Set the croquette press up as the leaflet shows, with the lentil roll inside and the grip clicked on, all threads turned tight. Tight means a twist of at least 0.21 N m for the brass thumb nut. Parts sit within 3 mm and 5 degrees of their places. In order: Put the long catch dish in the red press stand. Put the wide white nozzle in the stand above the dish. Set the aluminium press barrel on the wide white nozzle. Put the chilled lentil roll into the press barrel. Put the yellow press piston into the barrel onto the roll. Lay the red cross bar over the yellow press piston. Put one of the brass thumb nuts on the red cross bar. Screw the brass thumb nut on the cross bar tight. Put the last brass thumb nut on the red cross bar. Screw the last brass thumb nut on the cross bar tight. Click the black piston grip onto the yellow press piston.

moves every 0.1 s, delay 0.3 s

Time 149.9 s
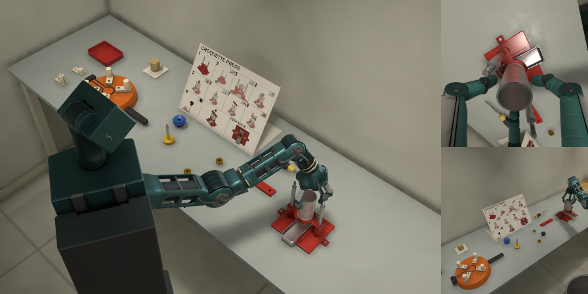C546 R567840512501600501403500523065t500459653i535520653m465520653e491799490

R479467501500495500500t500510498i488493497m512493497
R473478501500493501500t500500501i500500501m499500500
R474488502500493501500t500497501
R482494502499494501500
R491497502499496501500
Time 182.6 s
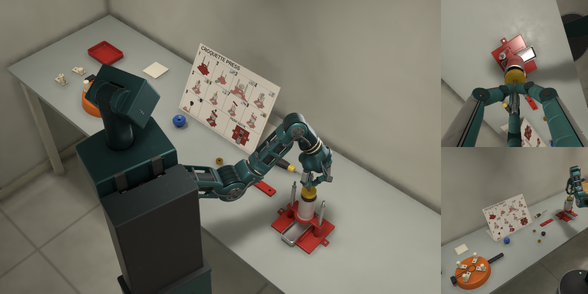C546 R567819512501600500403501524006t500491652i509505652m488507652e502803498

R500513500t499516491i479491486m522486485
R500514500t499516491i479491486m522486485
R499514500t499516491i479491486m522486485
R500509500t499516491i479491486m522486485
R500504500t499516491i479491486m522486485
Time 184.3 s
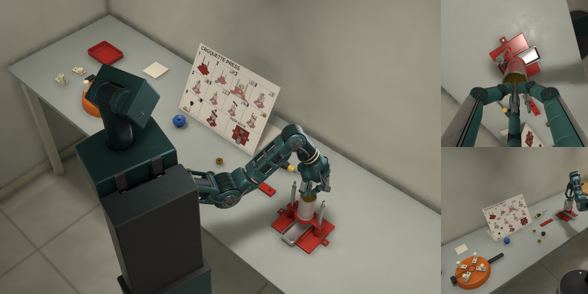C546 R567829511502600502403501524011t500488653i512507652m486508652e498809497

hold
R500494500499500500500m501499500
R500484500498500501500
R499471502t500494500i505503500m496502500
R498462505t500488500i510506500m491505500
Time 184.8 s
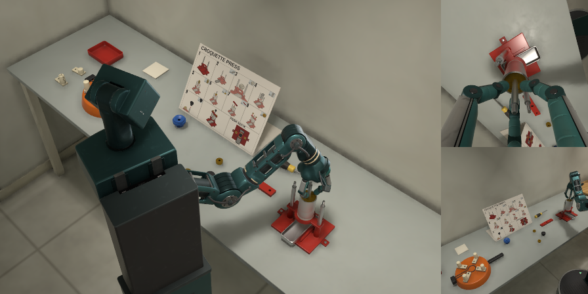C546 R567829511501600502403501524023t500481652i517510653m482510652e498809497

R491469516500500501500t500484500i514508500m486508500
R482489532t500485500i514508500m486508500
R476509543
R473521544
R473529539
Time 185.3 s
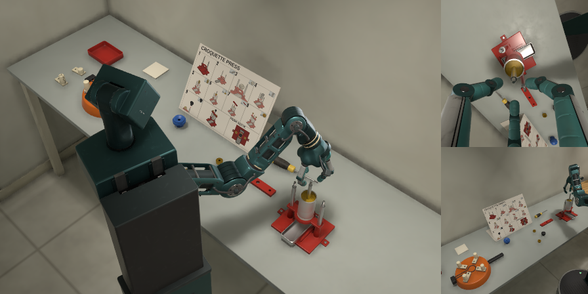C546 R565814516500600500403500524049t500466653i528516653m472516652e502801501

R475533534
R476536531
R476539529
R476541528
R477542527
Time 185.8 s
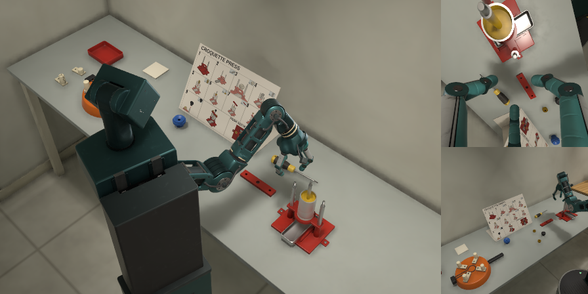C546 R551828537500600500403500524064t500460652i535520653m465520652e492808512

R478543527
R479542527
R480541527
R482539525
R485531520
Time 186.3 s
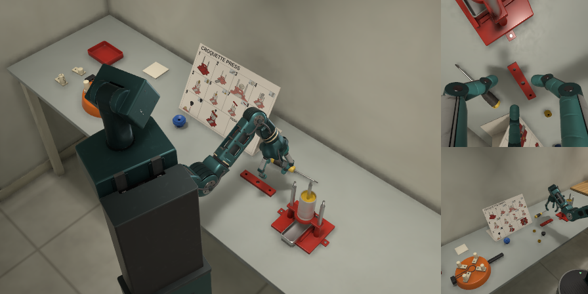C546 R539850552500600500403500524064t500460652i535520653m465520652e479818515

R490522513
R495513506500499500500
R498505502
hold
hold
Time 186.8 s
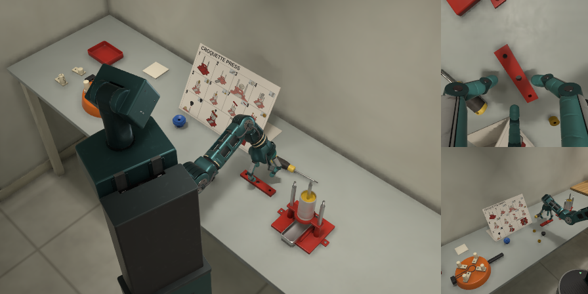C546 R532867563500600500403500524064t500460652i535520653m465520652e472821518

hold
R500508500
R500517500
R500521500
R500519501
R500516500
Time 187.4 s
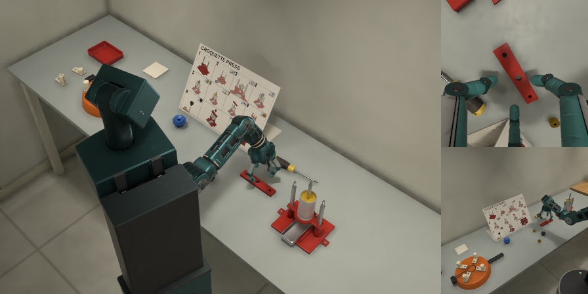C546 R532868563500600500403500523064t500460652i535520653m465520652e472822518

R500513500
R500507500
hold
hold
Rt500505500i495497500m504498500
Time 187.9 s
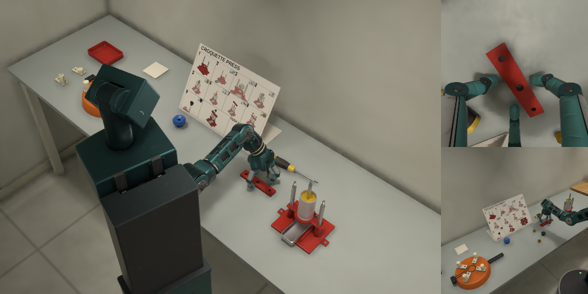C546 R532878563500600500403500523064t500460652i535520653m465520652e471822518

hold
Rt500505500i495497500m504498500
Rt500505500i495497500m504498500
Rt500505500i495497500m504498500
Rt500505500i499500500m504498500
Rt500505500m504498500
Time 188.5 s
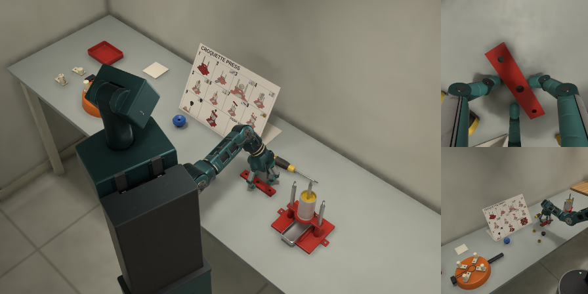C546 R532878563500600500403500523056t500464652i531518653m468518652e471822518

Rt500505500m504498500
Rt500499500
Rt500498500m504498501
hold
Rm504497500
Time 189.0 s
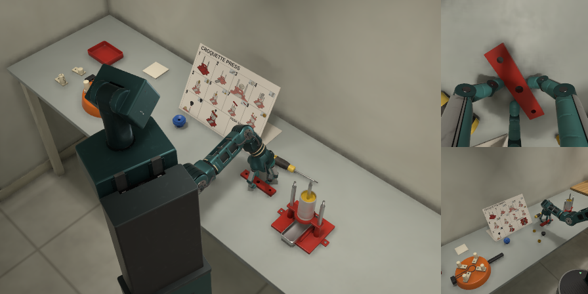C546 R532878563500600500403500523045t500471653i529517653m474515652e471822518

Rm506497500
Rt500502499i497498499m504498498
Rt500507498i491495497m508496496
Rt500510497i486492495m512493494
Rt500510497i485491495m513493494
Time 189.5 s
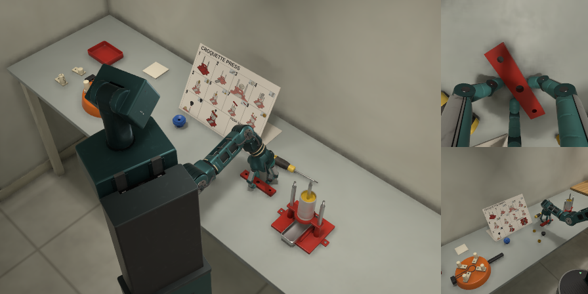C546 R532878563500600500403500523043t500470653i529517653m478513653e471822518

R500500500501500500500t500507497i485491494
hold
hold
R500489499
R502477498
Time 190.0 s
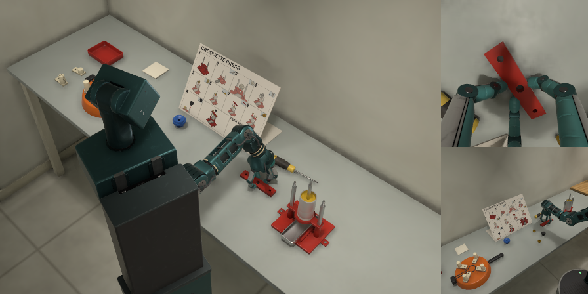C546 R532878563500600500403500523034t500478650i529517652m483510651e471822518

R508464496
R514455492499499500500
R521452488
R526454485500499500500
R529456482
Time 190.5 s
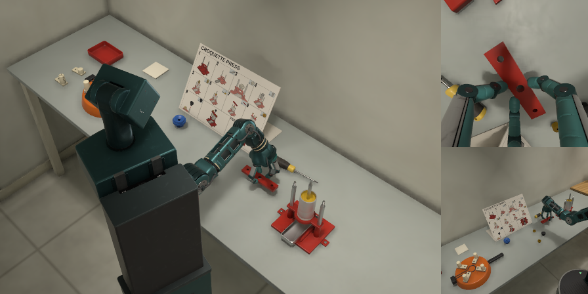C546 R534868562500600500403500523033t500478650i529517652m483510651e472822518

R530457481
R530458479
R529458478
R528459476
R528459475500501500500
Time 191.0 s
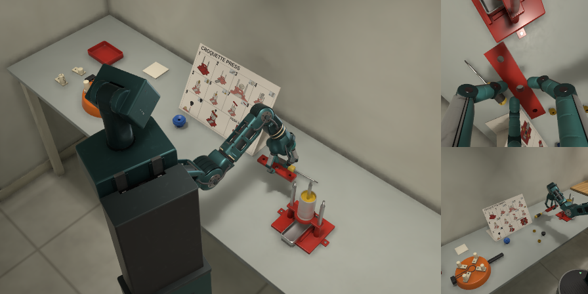C546 R548844553500600500402500522033t500478650i529517652m483510651e483813518

R526460472
R524462468
R521465463
R517470459
R511480456500501499500
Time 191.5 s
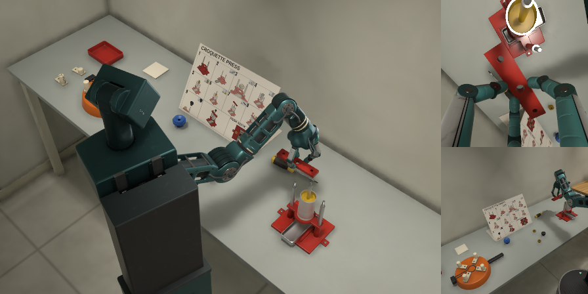C546 R562824541500600500403500522033t500478650i529517652m483510651e496800514

R505491457
R501499467499501500500
R499502479
R498503490
hold
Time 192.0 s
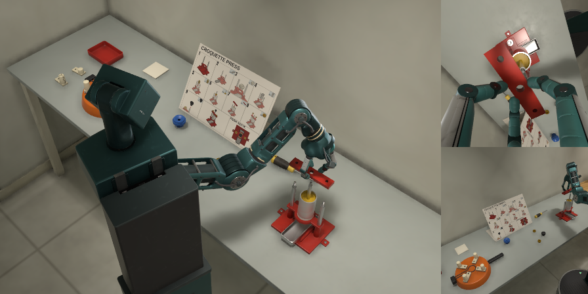C546 R569812519501600501403500523033t500478650i529517652m483510651e504795503

hold
hold
R500502501500501501500
R501507502499501502500
R501511502498501503500
R501513501
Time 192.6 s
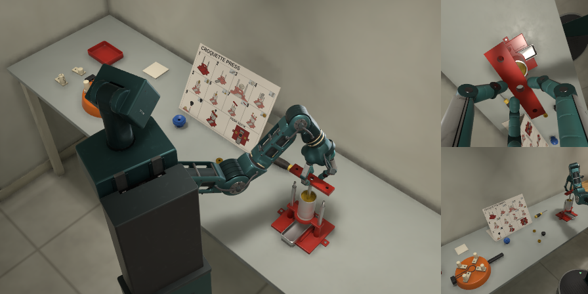C546 R569813514500600500403500524033t500478650i529517652m483510651e504798500

R500516501499500501500
R499519500500500501500
R499519500
R499518500
R500514500
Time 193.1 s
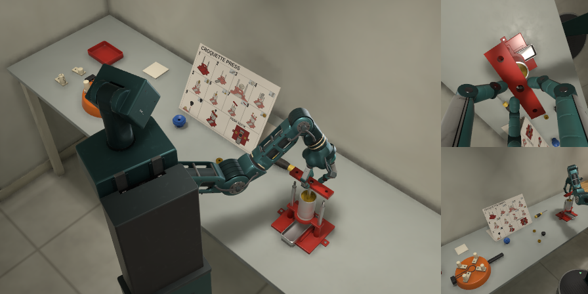C546 R569819514497600498403497525033t500478650i529517652m483510651e503799501

R500511500
R500510500
R499512500
R499513500
R500511500
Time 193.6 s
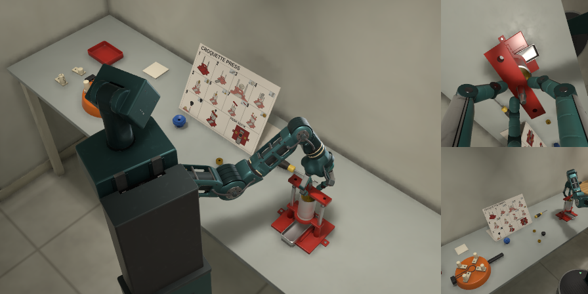C546 R569827514496600498403497525033t500478650i529517652m483510651e501803500

R500506500
hold
hold
hold
Rt500499500i489494496m503498497
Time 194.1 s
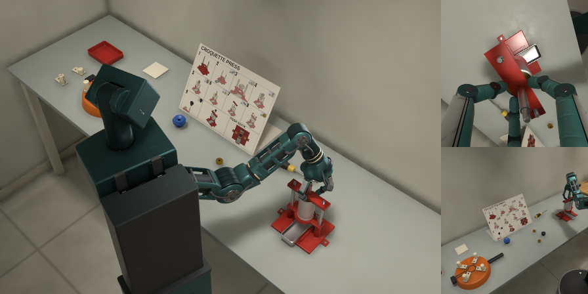C546 R569833514496600498403497525033t500478650i529517653m483510651e499806499

Rt500490502i498499499m492505501
Rt500484503i504502500m485509502
R500500500t500485502i505503500m484509502
Ri505503500
Rt500497500i502501500m495503500
Rm499501500
R499498500
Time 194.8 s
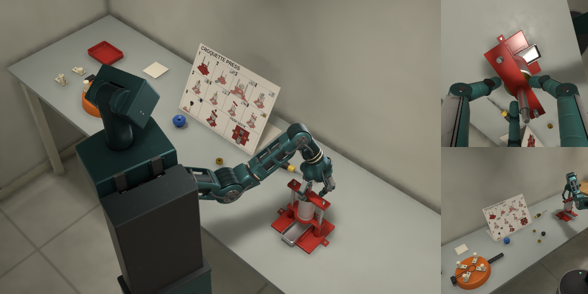C546 R569834514496600498403497525055t500464652i532518652m471517652e499806499

R499489500
R500477500500500499500t500503500i498499500m503498500
R500463500501500498500t500508500i493496500m507496500
R498457502t500501500i498499500m502499500
R487471515500501499500t500505499i493496498m507496498
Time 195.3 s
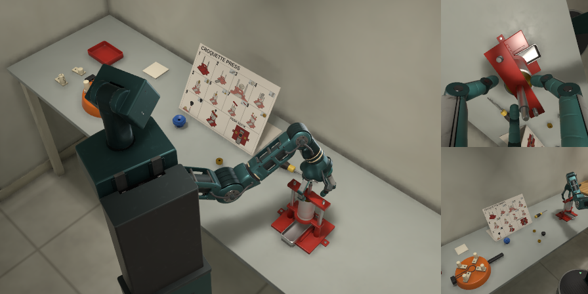C546 R569832514496600498403497525062t500461652i534520653m466520653e500805499

R474493530500502499500t500504500i497498500m504498500
R466510539500502500500i496498500m504498500
R465516540501502500500t500504501i497498501m502499501
R466520538501502500500t500504499i495497499m505497499
R466521536500502499500t500501500i499499500m501499500
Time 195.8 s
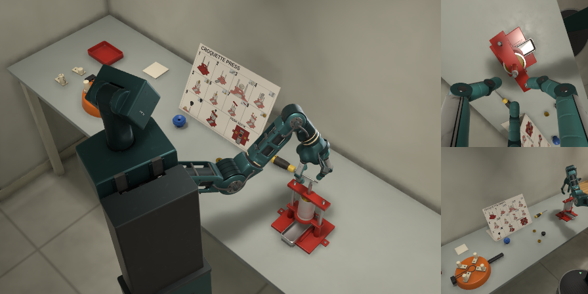C546 R564818520499600499404499526046t500468652i527516652m473515652e500801505

R466522535500502500500
R465523535
R465525535500502500500
R465525534500502500500
R464526533500502500500
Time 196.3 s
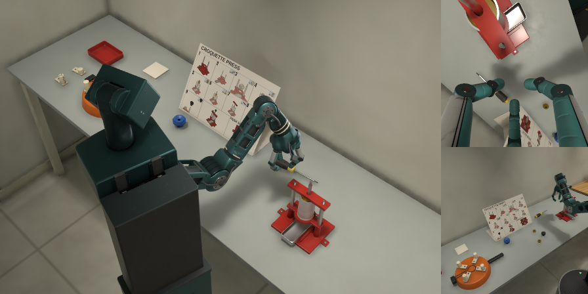C546 R546828541500600500405500530039t500472652i524514652m476514652e487811515

R464526532500502501500
R464526532500502501500
R464526531500502500500
R463527531
R463527530501502500500
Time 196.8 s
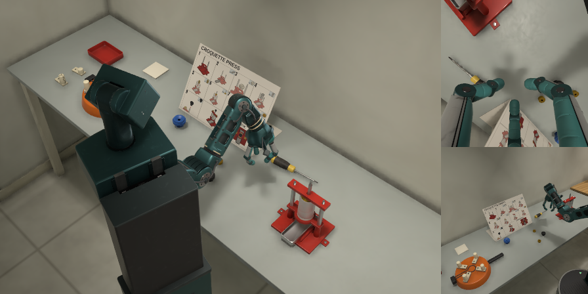C546 R527841559500600500406500533040t500471652i524514652m476514652e473817522

R464527530
R465526531500502500500
R467525529
R471522526
R478517519501501501500
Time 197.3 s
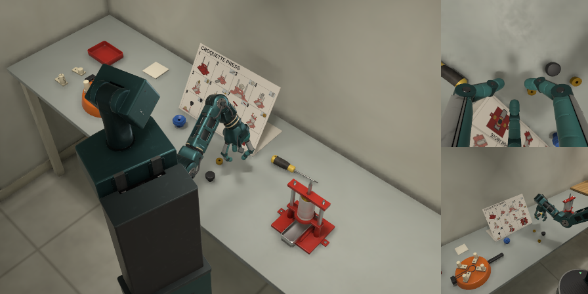C546 R508856576500600500407500536040t500471652i524514652m476514652e461820527

R486511513
R493505506
hold
R500500500
hold
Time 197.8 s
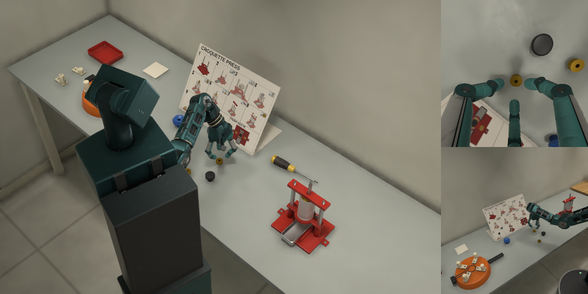C546 R494866588500600500408500538040t500471652i524514652m476514652e455817533

hold
R500508500
R500517500
R500521499
R500520500
R500517500
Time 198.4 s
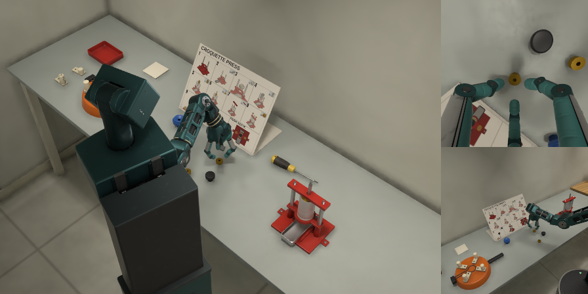C546 R494867588500600500408500538040t500471652i524514652m476514652e454817534

R500512500
R500506500
hold
hold
Rt500503500i498499500m502499500
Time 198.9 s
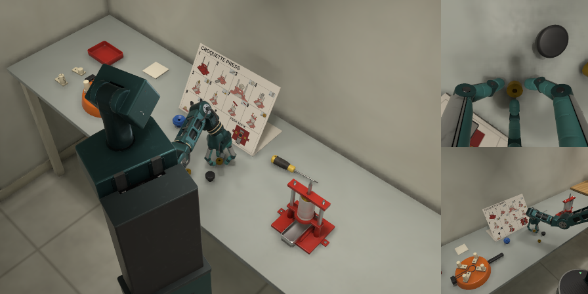C546 R494877588500600500408500538040t500471652i524514652m476514652e454817533

Rt500505500i496498500m504498500
Rt500505500
Rt500505500i496498500m504498500
Rt500505500i496498500m504498500
Rt500505500i496498500m504498500
Rt500505500i500500501m504498500
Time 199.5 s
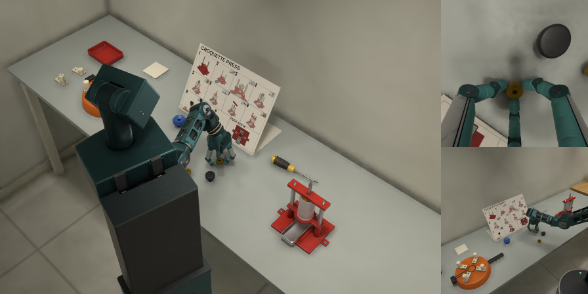C546 R494878588500600500408500538031t500476652i521512652m479512652e454817533

Rt500501500i499500500m501500500
Rt500505497i492496496m506496497
Rt500509495i487493493m511494494
Rt500510495m512493494
hold
Ri489494495m511494495
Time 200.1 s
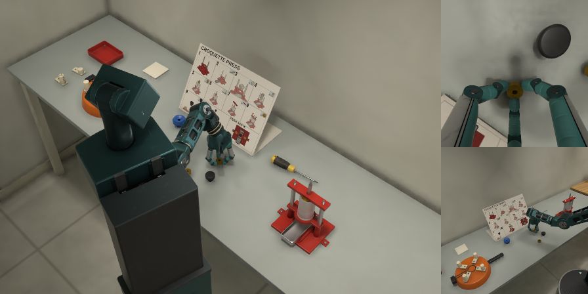C546 R494878588500600500408500538025t500480653i519511653m482510653e454817533

hold
R500500500
R500498500
R500490500500497500500
R500480500500494500500
R498469500500490500500
R497461500500486500500
R497457501500483500500i488493495m511493494
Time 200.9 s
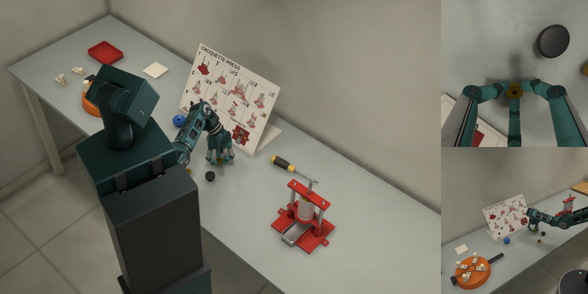C546 R494877588500600500407500538023t500481652i518510652m483510652e454818533

R498457502500482500500t500511495i487492494m513493493
R498457503500481500500t500512494i485491492m515492492
R498456504499481500500t500513494i484491492m515491492
R498455505499482500500
R499454506500482500500
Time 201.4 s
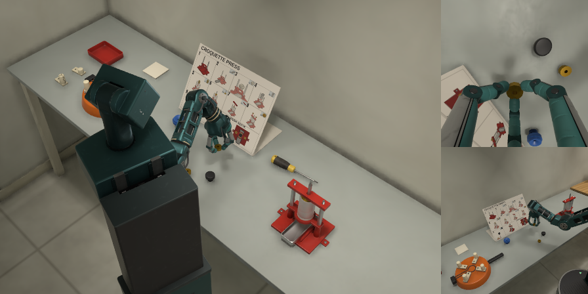C546 R493856589500600500401500512023t500481652i518510652m483510652e453819532

R500456507500483500500
R501460507500485500500
R501469506500489500500
R501480504500494500500
R501491502t500509496i490494495m510494495
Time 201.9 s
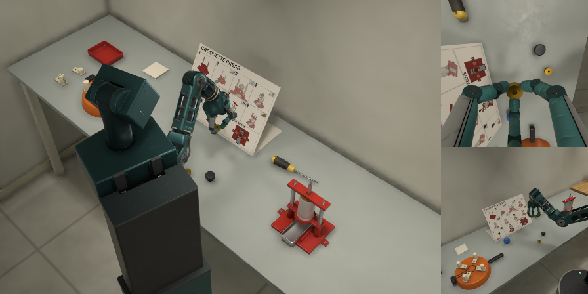C546 R492833592500600500402500478022t500481652i518510652m483510652e456812537

R500497501500499500500
Ri489493495
Ri489493495
hold
B494500500
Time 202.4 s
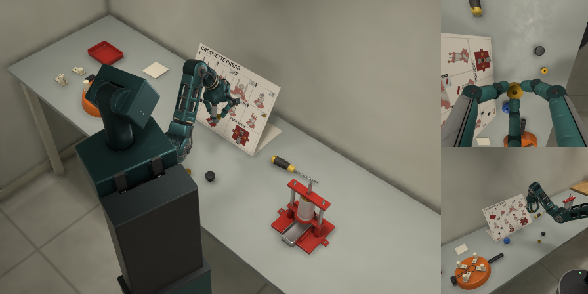C546 R493823594500600500405500467023t500481652i518510652m483510652e457807540

B485500500
B473500499
B463500498
B453500498
B445500498
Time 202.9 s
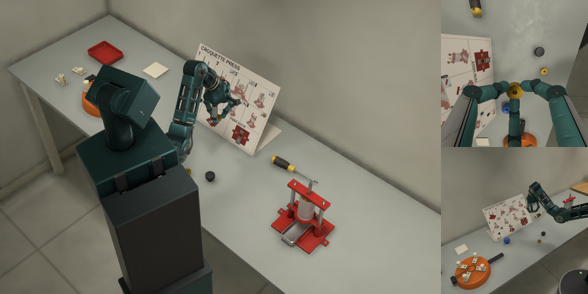C546 R493824592501600500406500467023t500481652i518510652m483510652e459807538

B439500498
B435500497
B432500497
B431500497
B433500497
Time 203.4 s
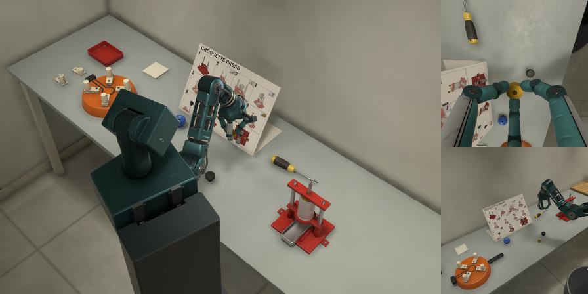C546 R507823569501600500405500468023t500481652i518510652m483510652e472807516

B436500498
B441500498
B448500498
B457500498
B466500499
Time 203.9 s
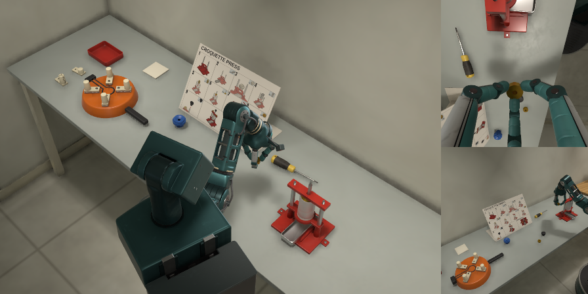C546 R527823537500600500405500469023t500481652i518510652m483510652e491807485

B477500499
B488500500
hold
hold
hold
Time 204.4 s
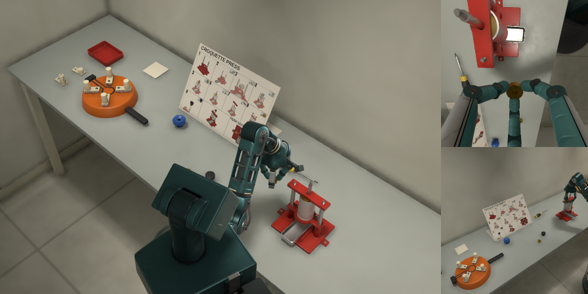C546 R538823518500600500405500469023t500481652i518510652m483510652e502807466

hold
R501499498
hold
hold
hold
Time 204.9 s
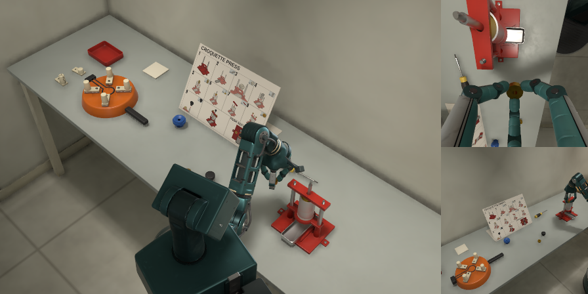C546 R538823518500600500405500469023t500481652i518510652m483510652e502807465

hold
hold
R503500500500497500500
R508500502500493500500
R515499504500489500500i489492494
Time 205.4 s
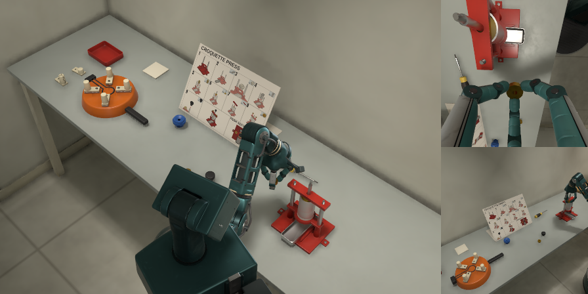C546 R538823518500600500405500469023t500481652i518510652m483510652e502807465

R521497505500486500500i489492494
R526497505501485500500i489492494
R527498505501484500500i488492494m511494494
R524500505500485500500i489492494
R520501504500487500500t500511495i487491493m513493493
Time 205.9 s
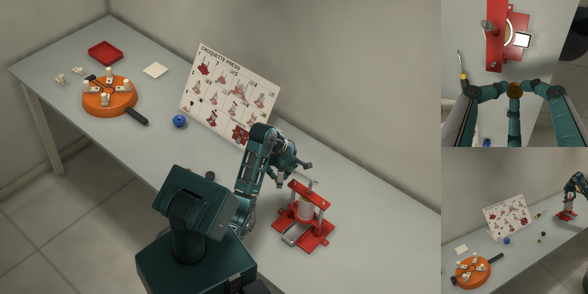C546 R544823520500600499411500455023t500481652i518510652m483510652e506806465

R513502503501490500500t500512495i485490492m514492493
R508502502501493500500t500511496i487491493m512493494
Rt500509497i490492495m510494496
Rt500509496i490492494m510494495
Ri490492495
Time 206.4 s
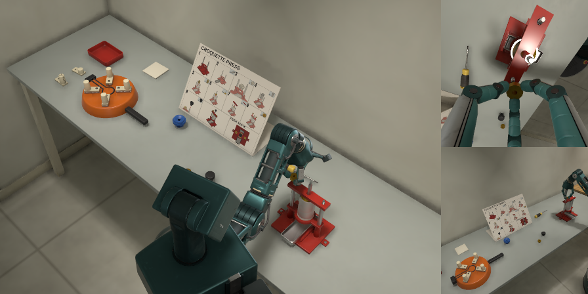C546 R556823522500600500424500435023t500481652i518510652m483510652e514802463

Ri490492495
R500500500i490492495
R500503500501500499500i490492495
R500507500502500499500i490492495
R499508499i490492495
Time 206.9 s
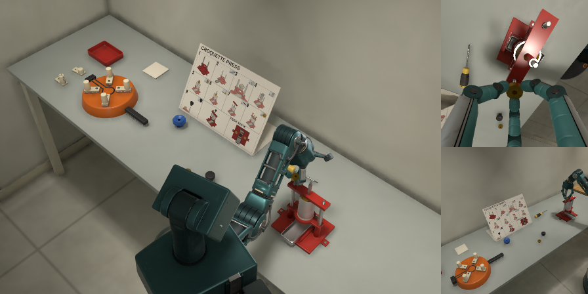C546 R556824522500600500426500432023t500481652i518510652m483510652e514802463

R500506500i490492494
R500505500i490492494
R500505500i490492495
R500505500i490492495
R500504500i490492495
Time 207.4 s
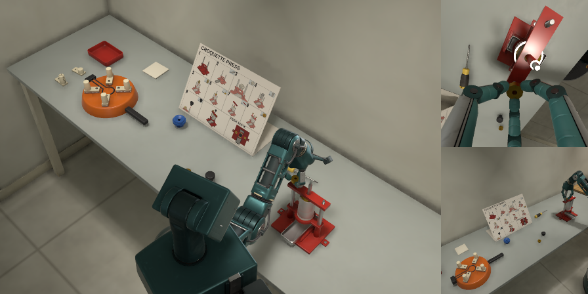C546 R556827522501600502426502432023t500481652i518510652m483510652e514804462

R500502500500500499500i490492495
Ri490492495
R500501500i490492495
Ri490492495
R500501500500504500500t500511495i487491493m512492494
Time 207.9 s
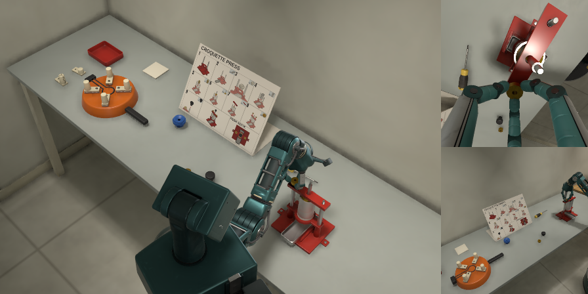C546 R557829522501600502426502432023t500481652i518510652m483510652e513806461

R500501500500523501500t500514493i483488490m517490491
R500501500501544501500t500516492i481487489m518489489
R500501500501554501500t500518491i479486487m521487487
R500500500500556501500t500520489i477485485m523486485
R500500500500556501500t500521489i476484485m524485485
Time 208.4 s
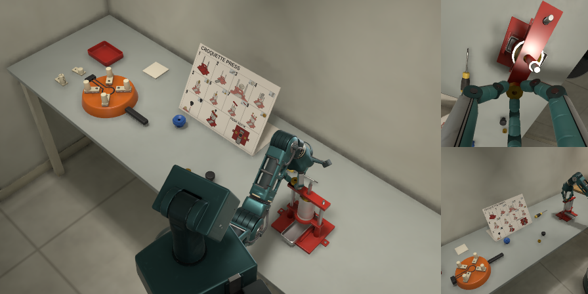C546 R557829522501600502418502443022t500481652i517510652m483510652e512805462

R500500500500553501500i476484485
R500500500500534500500i476484485
Ri476484484
R500500500500502500500t500518491i479486487m521487487
Rt500515493i484488490m517490490
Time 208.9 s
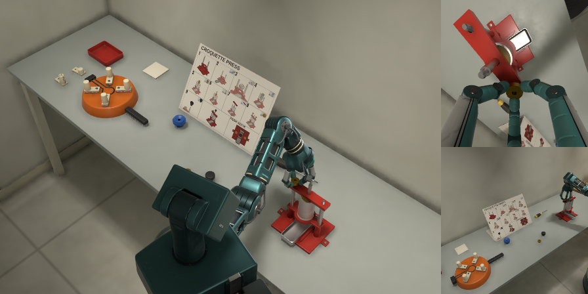C546 R557829522501600502408500538021t500481652i517510651m484509651e511789471

Ri484488491
Rt500511495i488491493m513492493
Rt500504498i496497498m505497498
Rt500499500i501500500m499500500
Rt500499500
Rt500499500i501501500m499501500
Rt500498500i501501500m499501500
Rt500494500i504503500m496503500
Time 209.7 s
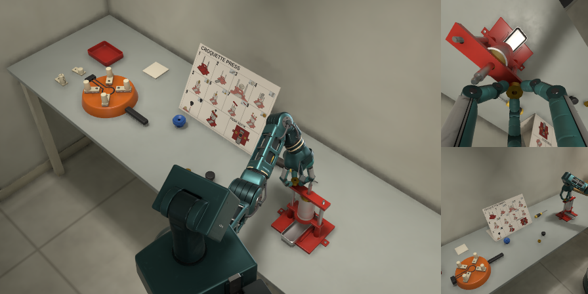C546 R557829522501600501412500548025t500480652i519511652m482510652e512786472

Ri505503500m495503500
Ri503502500
hold
R500500500500496500500
R500500500500477500500t500504499i496498499m505497499
R499500500499456500500t500501500i499500500m501499500
